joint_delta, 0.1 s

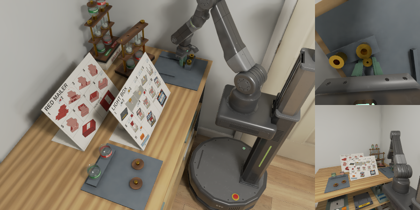R joints 26 51 92 0 37 -9, 464 -269 24, 0 0 -100, 29 96 0, 25. Torso joints 534. Base. Camera 162 1042 1165, 22 -61 -76, -94 -34 0

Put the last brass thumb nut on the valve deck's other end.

R500491501500508500475
